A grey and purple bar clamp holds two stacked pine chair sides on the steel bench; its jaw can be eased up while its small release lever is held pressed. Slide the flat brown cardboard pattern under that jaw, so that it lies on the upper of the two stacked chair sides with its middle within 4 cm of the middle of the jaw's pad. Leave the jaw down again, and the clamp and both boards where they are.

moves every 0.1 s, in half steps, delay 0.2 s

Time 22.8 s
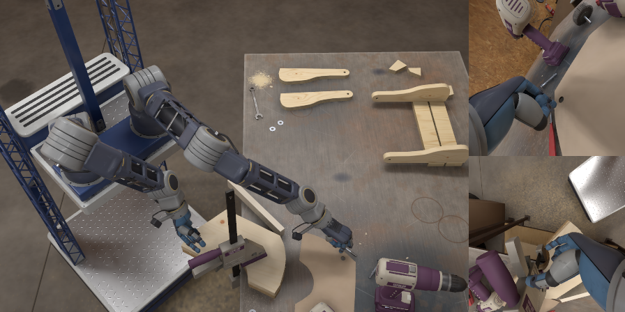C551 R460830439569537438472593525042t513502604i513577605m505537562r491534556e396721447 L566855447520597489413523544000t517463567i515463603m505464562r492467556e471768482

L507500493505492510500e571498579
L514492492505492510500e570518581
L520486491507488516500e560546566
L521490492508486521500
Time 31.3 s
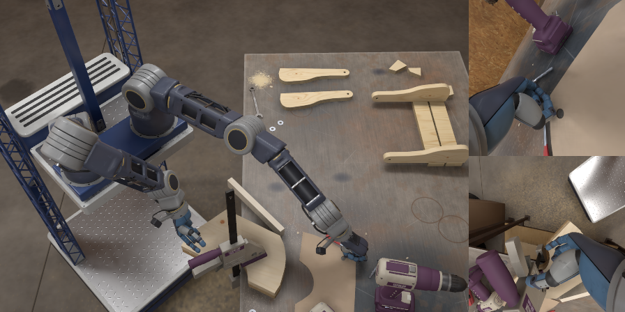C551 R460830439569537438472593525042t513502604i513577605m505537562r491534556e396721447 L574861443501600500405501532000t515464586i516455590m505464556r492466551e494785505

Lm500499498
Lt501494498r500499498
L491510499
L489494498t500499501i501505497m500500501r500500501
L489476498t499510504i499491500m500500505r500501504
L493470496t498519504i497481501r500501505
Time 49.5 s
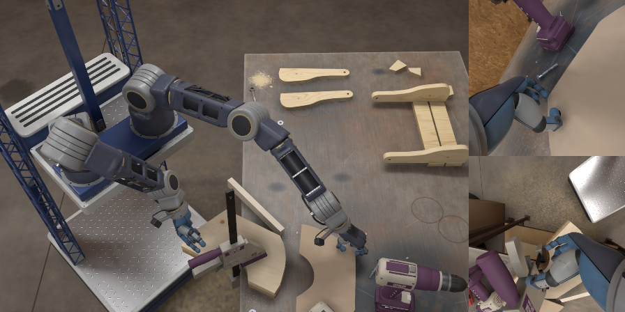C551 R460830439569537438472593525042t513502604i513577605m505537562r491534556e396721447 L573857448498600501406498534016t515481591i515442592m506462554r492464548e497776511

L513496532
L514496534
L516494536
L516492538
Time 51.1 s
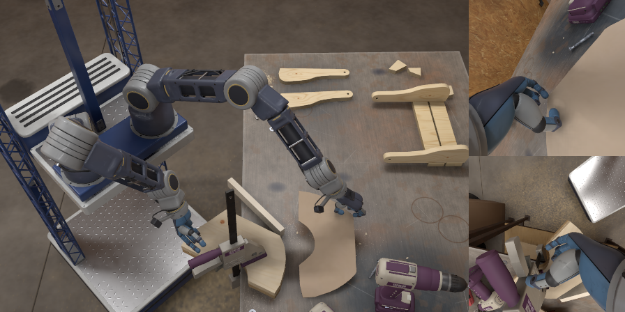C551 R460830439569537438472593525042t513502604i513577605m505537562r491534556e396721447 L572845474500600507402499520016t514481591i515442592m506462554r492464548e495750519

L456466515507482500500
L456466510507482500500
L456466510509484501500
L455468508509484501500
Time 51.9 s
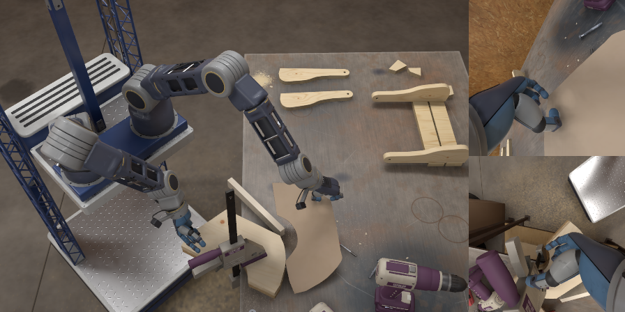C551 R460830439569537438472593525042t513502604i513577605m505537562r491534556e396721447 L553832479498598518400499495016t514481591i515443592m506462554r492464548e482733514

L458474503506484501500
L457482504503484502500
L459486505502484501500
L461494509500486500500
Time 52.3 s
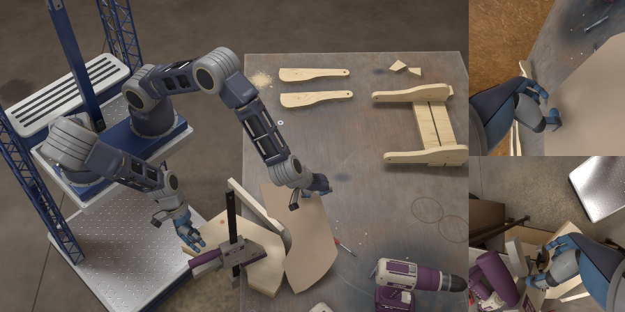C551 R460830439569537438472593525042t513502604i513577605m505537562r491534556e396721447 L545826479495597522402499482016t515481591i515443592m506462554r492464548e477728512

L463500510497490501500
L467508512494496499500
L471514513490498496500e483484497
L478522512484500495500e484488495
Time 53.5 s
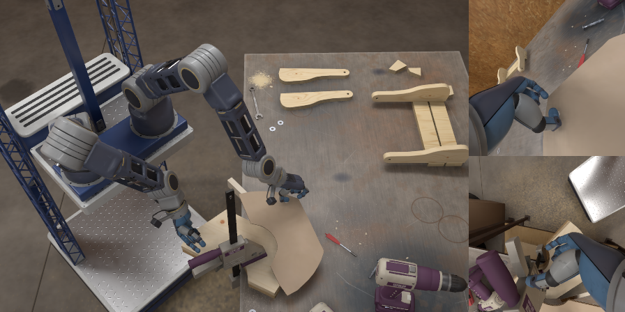C551 R460830439569537438472593525042t513502604i513577605m505537562r491534556e396721447 L530838482501600495403500474015t514480591i514442593m506462553r492464547e469723508

L493532503480502495500
L494528501483502497500
L496522500486502496500i503514493
L497516498489502495500
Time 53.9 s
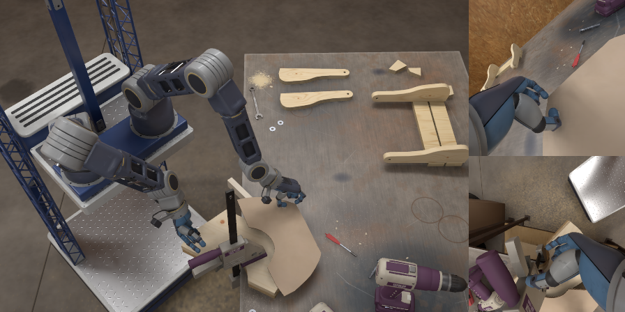C551 R460830439569537438472593525042t513502604i513577605m505537562r491534556e396721447 L529846483505598481403500475015t514480591i514442593m506462553r492464547e474727509

L496514500490502496500
L496508500
hold
hold
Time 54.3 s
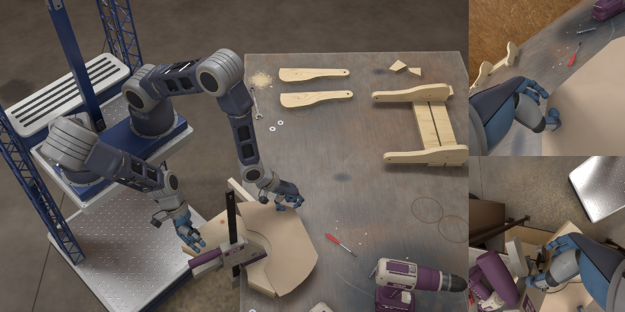C551 R460830439569537438472593525042t513502604i513577605m505537562r491534556e396721447 L528851482507596473403501477015t514480591i515442593m506462553r492464547e480731513

hold
R506508494491500492500
R515516488484498483500
R518520486482498480500
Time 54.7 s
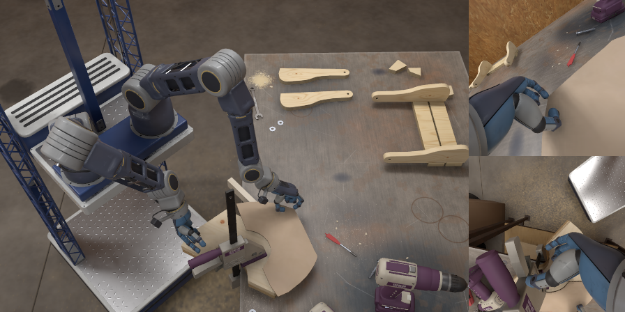C551 R461830439569537438472593524042t513502604i513577605m505537562r491534556e396721447 L528851482507596472403501477015t514480591i515442593m506462553r492464547e480731513

R518518486480500478500
R518518486480500478500
R518518486482498480500
R522512483486498484500 L499498502
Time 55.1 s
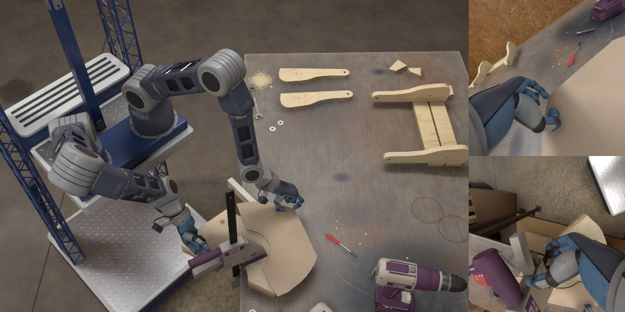C551 R465834435573517434487598511042t513502604i513577605m505537562r491534556e398732438 L528851482507596472403501477015t514480591i515442593m506462553r492464547e480731513

R523506481490500489500
R524502480494500491500
R523502479495500492500
R513500487496500495500
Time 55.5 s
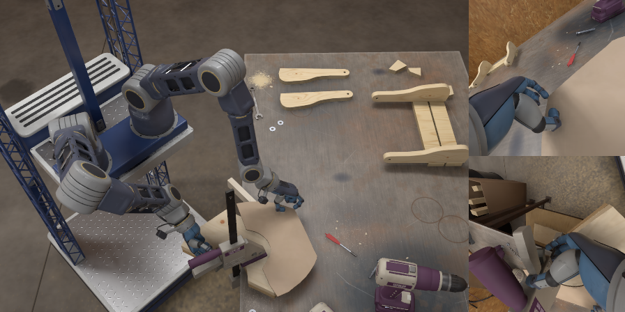C551 R470836431575504434497600502042t513502604i513577605m505537562r491534556e400743432 L528851482507596472403501477015t514480591i515442593m506462553r492464547e480731513

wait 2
R499498502
Rt500507500i500493500
Rt500513500i500487500
Rt500513500i500487500
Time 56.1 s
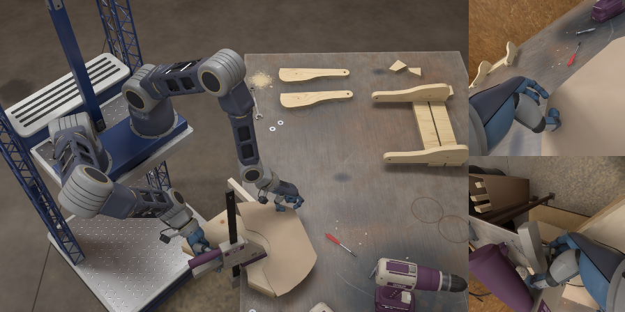C551 R473836429575500434500600500042t513502604i513577605m505537562r491534556e401746431 L528851482507596472403501477015t514480591i515442593m506462553r492464547e480731513

Rt500510500i500494500
Rt500499500i500499500 L499498502
Rt500510499i501487499m500500499r500500499
Rt502523495i503474494m500500497r500500497
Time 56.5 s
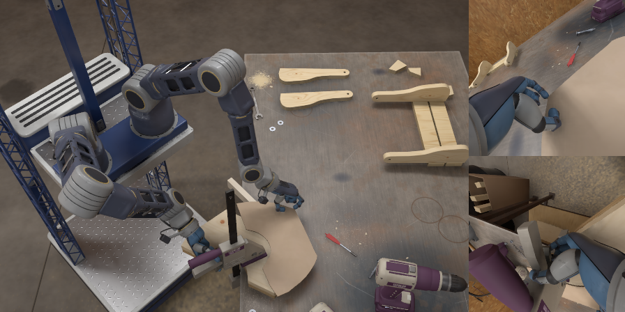C551 R473836429575500434500600500028t513513605i512569605m505537562r491534556e401746431 L528851482507596472403501477015t514480591i515442593m506462553r492464547e480731513

Rt503532490i505465489
Ri504469490m500500497
R496500500501500498500t500530490m500500497r500500498
R496500500502500497500t497534488i494469488r500500498
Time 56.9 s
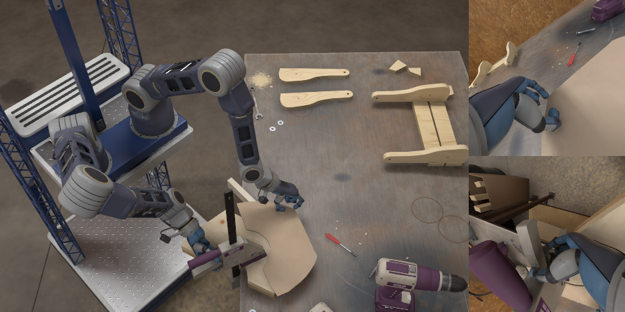C551 R473836429575500434500600500022t518515604i523562605m505537560r491534553e401746431 L528851482507596472403501477015t514480591i515442593m506462553r492464547e480731513

R500502504503500495500t500533488m500500497r500500498
R500504504501500494500r500500498
R500506504503498495500m500500498r500500498
R500506504503498495500t502532489m500500498r500501498
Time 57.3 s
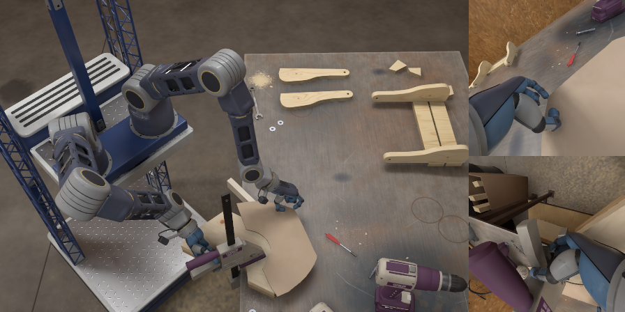C551 R472836428575498433504600502021t514516604i514563605m505537556r492534551e400747430 L528851482507596472403501477015t514480591i515442593m506462553r492464547e480731513

R501506506503498495500
R501506506503498495500
R501506506503498495500m500501499r500501499
R501506506504500493500
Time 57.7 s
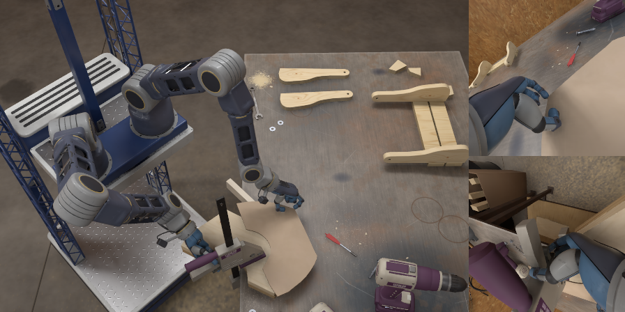C551 R472837428575496434508600503022t515515605i514561605m505537554r491535548e398749428 L528851482507596472403501477015t514480591i515442593m506462553r492464547e480731513

R501506506504500493500
R501508506503498495500
R501508506503498495500
R501506506506498494500
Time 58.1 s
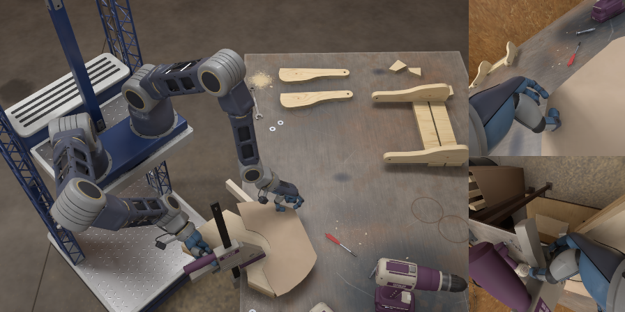C551 R471838428574494433512599505022t516515605i514561605m505538553r491536548e396752426 L528851482507596472403501477015t514480591i515442593m506462553r492464547e480731513

R501506506506498494500t499534488i503472489r500501499
R501508506503498495500
R501508506503500495500
R500510504503500495500i500474490
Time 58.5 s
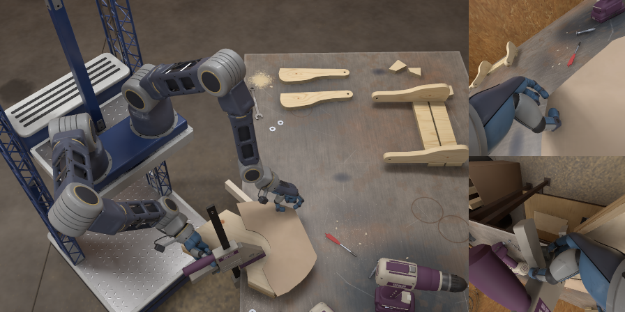C551 R471839428574493434516598508023t516513605i516559605m505538553r491536547e394755425 L528851482507596472403501477015t514480591i515442593m506462553r492464547e480731513

R500510504503498495500 Lt502488495i502514492
R501510506505498496500
Ri504477491
R503506507
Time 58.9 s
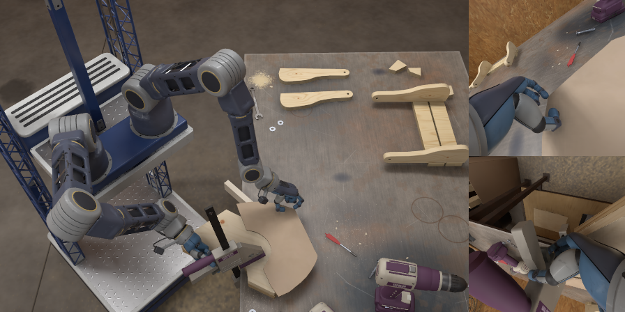C551 R471840427574490433521597509024t514511604i512557604m505538553r491537547e392758423 L528851482507596472403501477015t514480591i514442593m506462553r492464547e480731513

hold
hold
Rt500520497i502489497 L487498487500504500500
Rt500501500i500500501 L474498470500508500500
Rt500498500i500502500 L468498464500508500500
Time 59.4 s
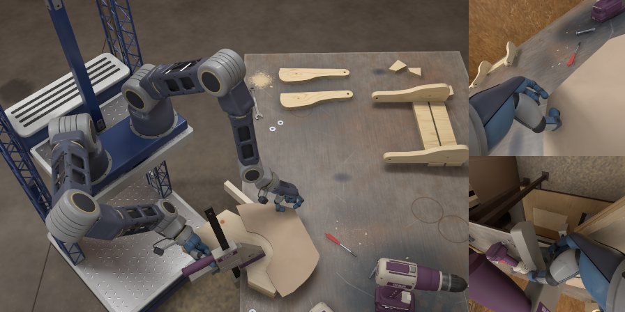C551 R471840427574490433522597510025t514510604i512556604m505538553r491537547e392759423 L528851482507596472403501477015t515480591i514442592m506462553r492464547e480731513

Rt500498500i500503500 L470498465500508500500
Ri500508500m500499502r500499502 L471498468500508500500
Rt499503500i499510501m500499505r500499504 L473498471500506500500
Rt499506500i499512501m500499506r500499504 L479500477500506500500
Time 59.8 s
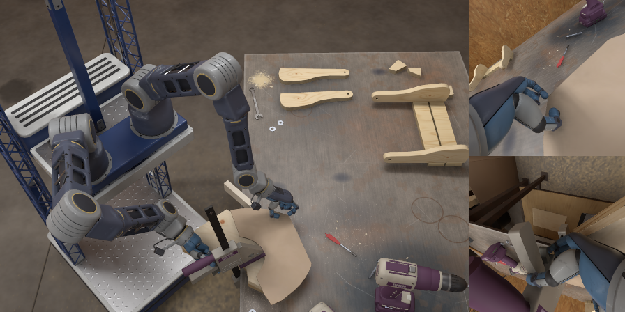C551 R471841428574491433521597510031t514504604i513558604m505538553r491537547e392759423 L522851475506596472402501482015t515480591i514442592m506462553r492464547e478731509

Rt499508500i499511501m500500506r500499505 L484500481
Rt499509500i499510500m500500504r500499504 L486498484497504501500
Ri500492500r500499504 L487498487
Rt500519498i502477497m500500499r500499500 L491500495500502500500
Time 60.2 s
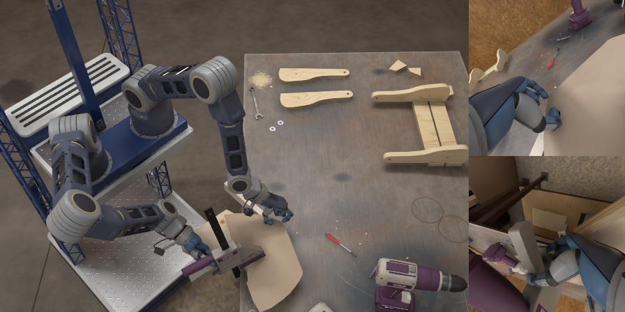C551 R471841428574491433521597511035t514505604i513569605m505537559r492535551e392759423 L518851469505596472401501486016t515480591i514442592m506462553r492464547e475731506

Rt501531494i503467491m500500497r500500498
Rt502534493i503470490
Rt501526496i502477494m500500497r500500498
Rt502518498i502485497m500500497r500500498 Lt500491496i502511495
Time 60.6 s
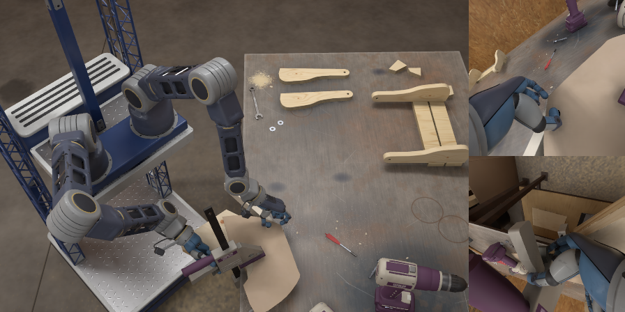C551 R471841428574491433521597511031t513506604i513564605m505537560r492534553e392759423 L516851468504596471401501488016t515480591i514442592m506462553r492464547e475731506

Rt502516499i502487498r500500498 Lt500497499i501504499
Rt501513499i501489498m500500498r500500498 Lt500501500i500499500
Rt501512499i501491498m500500498r500500498 Lt500504500i500497500
Rm500500498r500501498 Lt499506501i499495500
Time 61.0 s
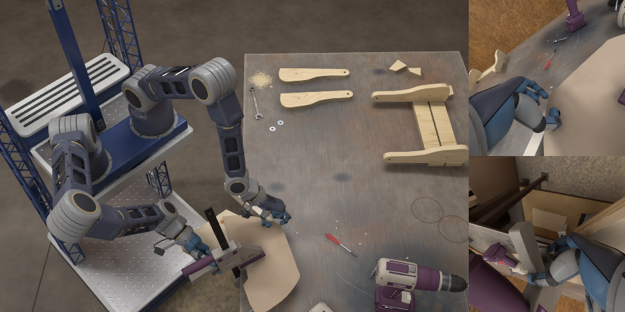C551 R471841428574491433521597510032t513506605i513564605m505537556r492534551e392759423 L516851468504596471401501488016t515480591i514442592m506462553r492464547e475731506

Rm500500498r500501498 Lt498507500i499490499m500501504r500501504
Rt500516499i501488498m500501498 L499498502t498506500i499493499m500500505r500502505
Rt500519498i501485497r500501499 Lt498506499i500497499m500500506r500502506
Rt500520498i501484497r500501499 L499498502m500500505r500501505
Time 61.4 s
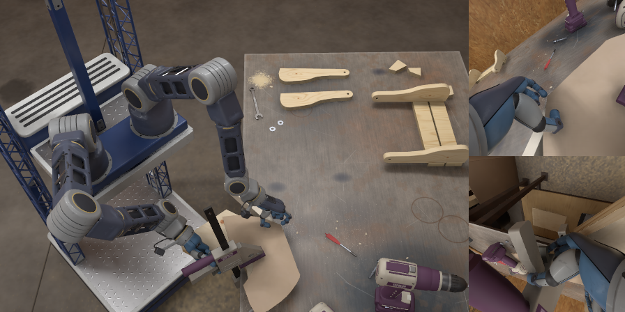C551 R471841428574491433521597511032t513506604i513564605m505537554r492535548e392759423 L516851467504596471401500488022t514485591i513436592m506463554r492464548e475731506

L504488500m500501504
L510476499
Rt501518499i501485497 L514468500t500500499m500500502r500500501
Rt501517499i501487497 L514466500501504498500t501499500
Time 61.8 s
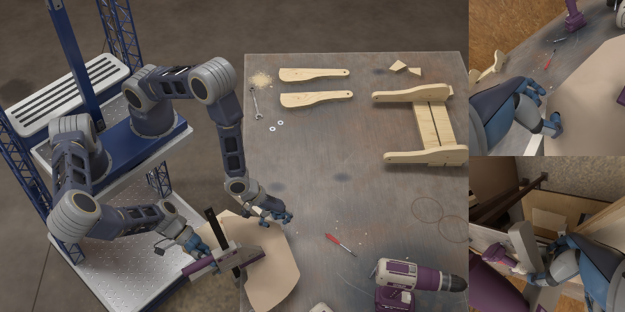C551 R471841428574491433521597511032t513506604i513564605m505538553r491536547e392759423 L517850467504596471401500488029t513489591i513433591m506463561r492466554e474731506

Rt500516499 L521454492511524497500t501498500
L529442483521544497500t500499500
R500496504499500502500t500518498i500486497 L533436478526556495500
R502494504498500503500t501519498i501485497 L532436480528558494500
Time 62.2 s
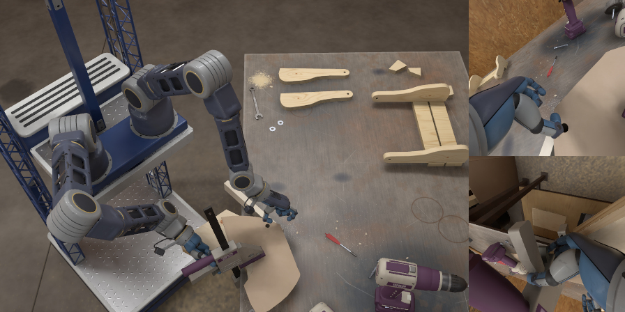C551 R471841428574491433521597511032t513506604i514564605m505538553r491536547e392759423 L520843466503597474400501495028t513489591i513433591m506463562r492466555e471726508

R502492504497500505500i501484497 L530434478526558495500
R502490504496500507500t500517499i501485497 L525438478521554497500
R502490504497500505500t499514499i501486497 L505452480501540510500
R504490505497498505500t498511499i500487497 L485464486479524527500
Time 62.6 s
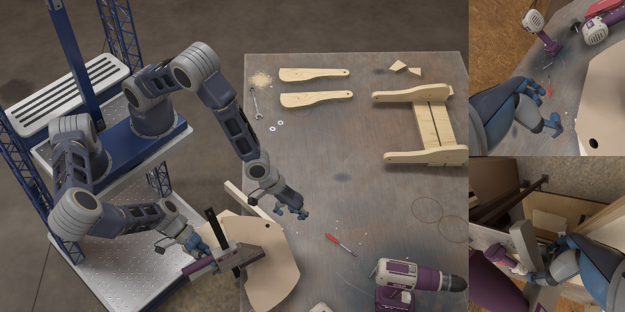C551 R471841428574493433518598509031t514508604i514565606m505538553r491536547e393758424 L527830462499600493407502537027t513488590i513433591m506463562r492466555e463720507

R504490505497498505500t498509499i500488498 L472466485465516537500e573496606
R502490504497500505500t499510499 L467464482460516541500e573508606
R503490502497500505500t500512499i501486498 L463462480458516545500
R503490502496500507500 L463462480457516546500
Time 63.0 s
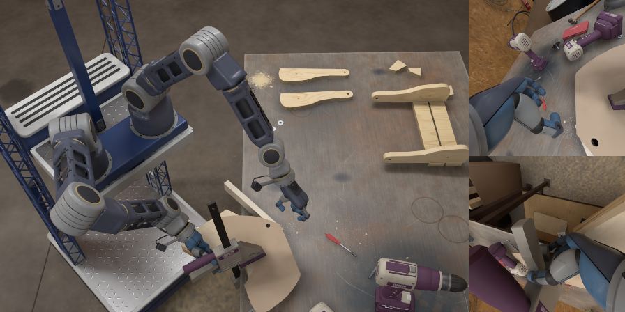C551 R472839428575494434514599507031t514509604i513566605m505538553r491536547e395755425 L525821458482597485418494557027t513488590i513433591m506463562r492466555e471717522

R502490504496500507500 L462464479456516548500
R502490504496500507500 L463466477456516548500
R502490501497500505500 L463466477455518545500
R502490501497500505500 L461466476455518545500
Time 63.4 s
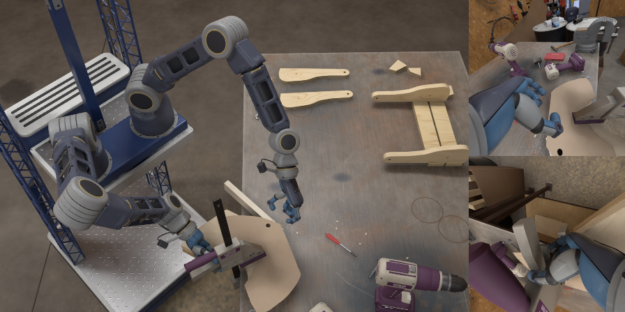C551 R473838429575496434509599504030t514510604i513567606m505538553r491536547e398751427 L516813452450578463429488569027t513488590i513433591m506463562r492466555e484723539

R502490504497500508500 L460468477457518546500
R502490504497500508500t499511499i501483497 L461468476457516546500
R503490502497500505500t499513499i501482497 L461470476458516545500
R502492501497500505500t499512499i501483497 L459470475458518545500
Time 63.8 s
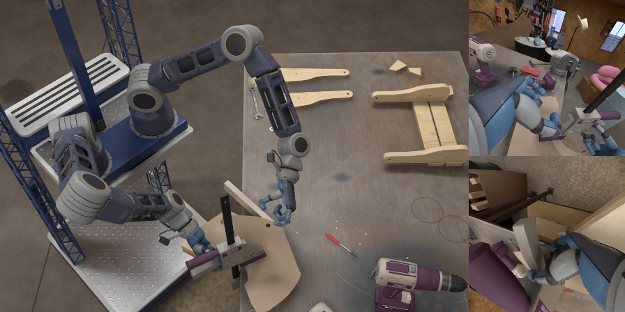C551 R473837429575498434504600502030t514511604i513567606m505538553r491536547e400748429 L507805446423542451443491582027t513488590i513433591m506463562r492466555e495737547

R501492503497500505500t499511499 L468476480469514535500
Rt499512499i502482497 L483488489484506518500
Ri502481497 L494494499
hold
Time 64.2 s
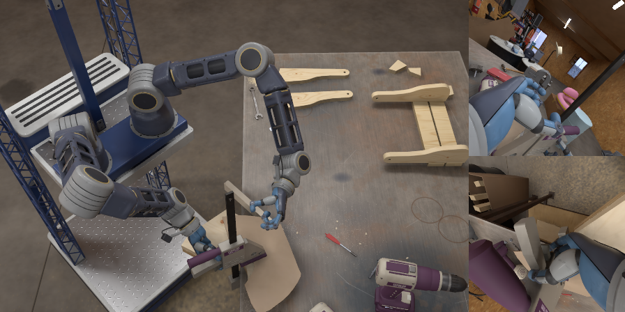C551 R474836429575500434500600500029t514511605i512568606m505538553r491536547e402746431 L500798441411503455455499589027t513488590i513433591m506463562r492466555e503753547

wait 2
Rt499517497i502476495
Rt500518497i503474494 L497500501
L496500500
Ri503475494
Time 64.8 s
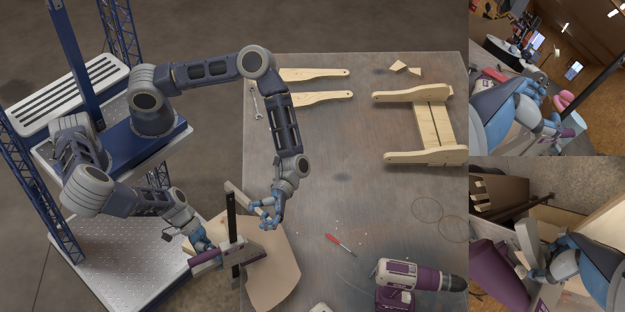C551 R474835429575500434500600500028t514513605i512569606m505538553r491536547e402745431 L499797441411500455455500589027t513488590i513433591m506463562r492466555e504755547

hold
Rt499516497
hold
Lt501501503i500498504m499500503r500500501
Lt501507510i500491511m499499517r500501511
Lt502514513i502483513m498481535r498491533
Lt499519509i503484508m498454537r497461545
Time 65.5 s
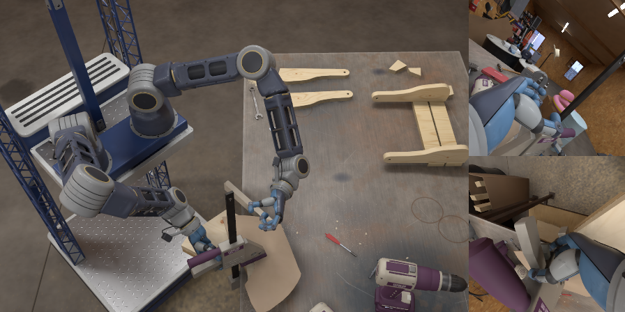C551 R474835429575500434500600500028t515513605i513569606m505538553r491536547e402745431 L499798441411500455455500589028t513488591i513433592m505463563r492466556e504755547

Lt499515503i505489501m499455523r496446533
Lm500467507r499459513
Lt499503499m500484500r501480500
Li500499500r501490498
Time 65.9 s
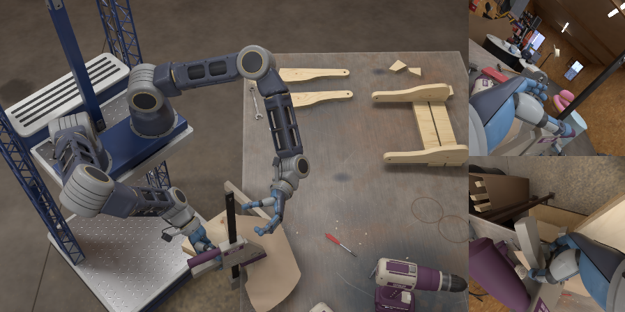C551 R474835429575500434500600500028t515513605i513569606m505538553r491536547e402745431 L499798441411500455455500589075t513507604i516413605m503426605r488434603e504755547

hold
Rt499515497i502476495
L496498500t500489501i500510501m500507500r500507500
Rt499514498i502477496 L483498494t500483501i500515501m500512500r500512500
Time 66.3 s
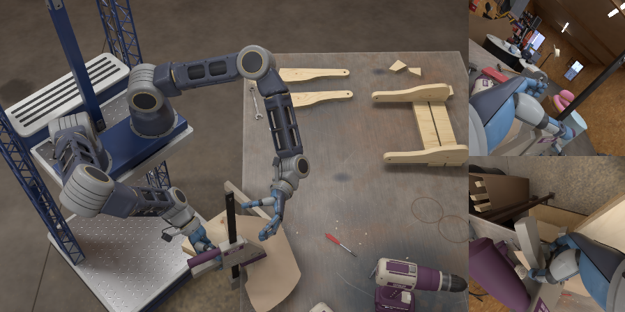C551 R474835429575500434500600500028t515513605i513569606m505538553r491536547e402745431 L499798441411500455455500589081t513510603i518410604m503410605r489411602e504755547

L470498488i500514501m500512500r500512500
L465498485t500488500i500512500m500512500r500511500
L465498485i500512500m500512500r500512500
Rt499516497i502475494 L465498485t500494500i500506500m500512500r500512500
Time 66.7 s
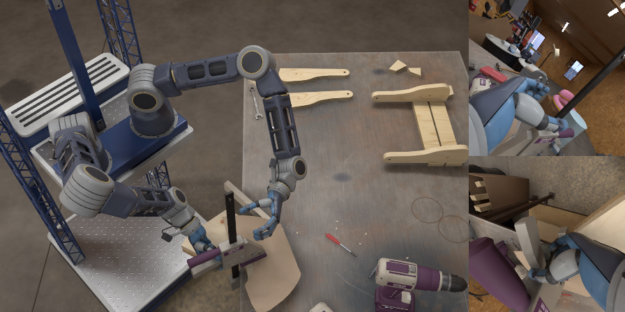C551 R474835429575500434500600500028t515513604i513569606m505538553r491536547e402745431 L496798439411500455455500589060t513496604i518425605m503421605r489421602e503755547

L465498485t500495500i500505500m500505500r500505500
L465498485t500496500m500505500r500504500
L468498487t500499500i500502500m500501500
L481498493t501490499i500507499m500504499
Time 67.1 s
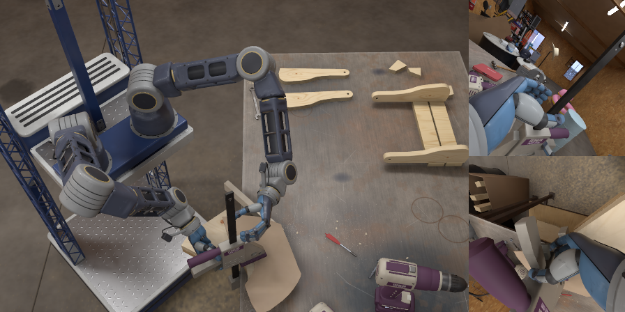C551 R474835429575500434500600500028t515513604i513569606m505538553r491536547e402745431 L489798436411500455455500589041t513488604i517435606m503434605r489434602e503755545

Rt499514498i502476496 Lt500499500i500501500m500501500
L497498501i500499500
Ri502477496
Rt500519496i503472493 Lt500496500i500505500m500505500r500506500
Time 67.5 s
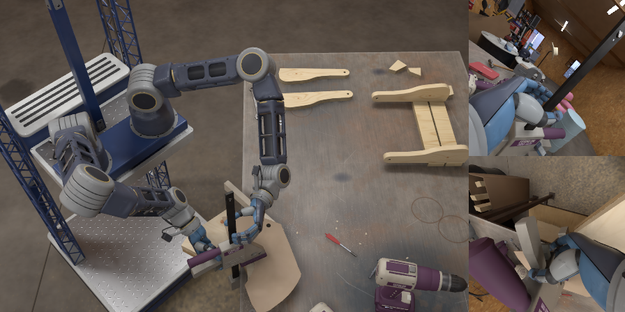C551 R474835429575500434500600500028t515513604i513569606m505538553r491536547e402745431 L485798434411500455455500589030t513482604i517440605m503437605r489436602e504755544

Rt501531491i505461486 Li500505500
Rt501533490i505460485 Li500505500m500505500r500506500
Ri505459485 Lt500496500i500505500m500505500r500506500
Li500505500m500505500r500506500
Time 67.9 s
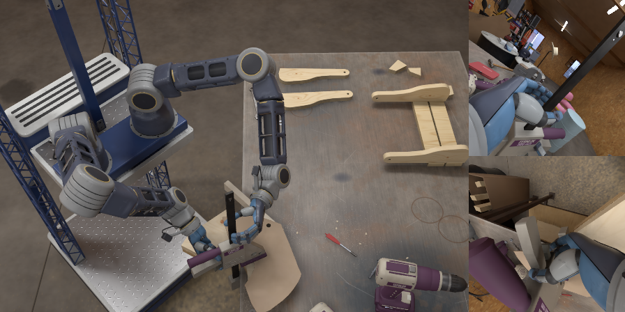C551 R474835429575500434500600500028t515513604i513569606m505538553r491536547e402745431 L485798433411500455455500589028t513481604i517442605m503440605r489441602e504755544

Lt500496500i500505500m500505500r500506500
Lt500496500i500506500m500505500r500506500
Lt500496500i500506500m500505500r500506500
Lt500496500i500506500m500505500r500506500
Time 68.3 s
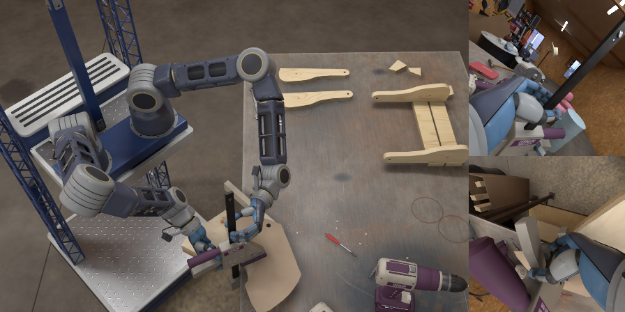C551 R474835429575500434500600500027t515514604i513569606m505538553r491536547e402745431 L485798433411500455455500589018t513477604i517447605m503446605r489448602e504755544

Lt500496500i500506500m500505500r500506500
Lt499495500i500506500m500505500
Lt499495500m500506500r500502499
Lt500492498i500506498m500502499r501503499
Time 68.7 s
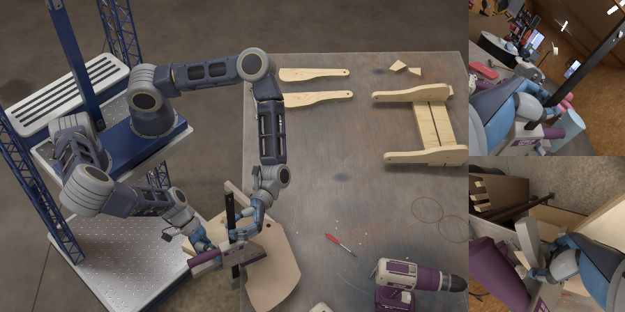C551 R474835429575500434500600500027t515514604i513569606m505538553r491536547e402745431 L485798433411500455455500589007t513473604i518454606m503452605r489455603e504755544

Lt503479491i499512494m501504497r501505498
Lt505467482i498518490m501507495r501506497
Lt505465479i498519489m501508495r501506497
L499496502t505464479i497522488m500510495
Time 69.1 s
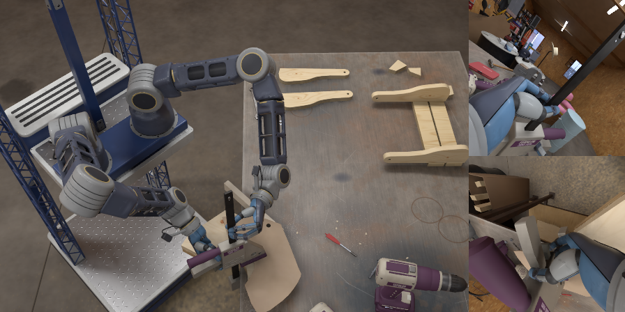C551 R474835429575500434500600500027t515514604i513569606m505538553r491536547e402745431 L485798433411500455455500589002t513471605i518458605m503456605r489457603e504755544

R499500502 L499494502t505465480
L499490502
R497502501 L499488502
R497502501 L497484501
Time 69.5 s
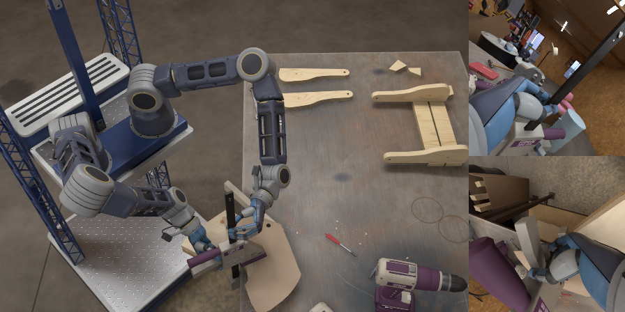C551 R474835429575500434500600500027t515514605i513569606m505538553r491536547e402745431 L485798433411500455455500589000t512470604i518458606m501457604r489457602e503755544

R497502501 L496482502
L496482502
Rt501536489i504464486 L499482502
L501482503
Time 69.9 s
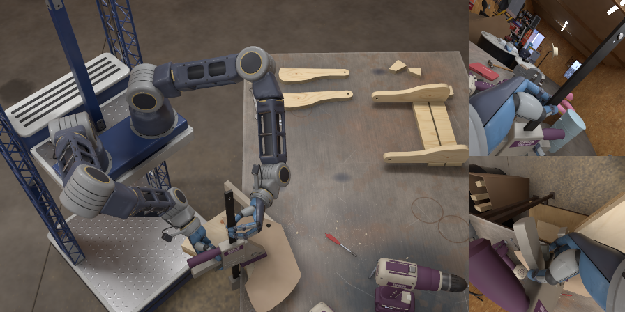C551 R474835429575500434500600499029t516510605i513566606m505538553r491536547e402746431 L485796433411500455455500589000t511470604i518458606m501457605r489457602e503754545

L502482504
R496502502 L502482504t511465480
R496500502i504467487 L501482503t509465480
R494500501 L501480503
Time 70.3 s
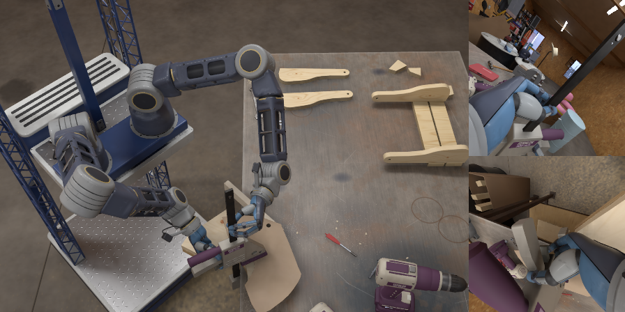C551 R474835429575499434500600499031t515508605i513564606m505538553r491536547e402746431 L485794434411500455455500589000t508470604i518458606m501457605r489457602e503753545

R496498500t501541487 L501480503
Rt501537489i501473488 L502482504
L501476503
R493500500 L499478502
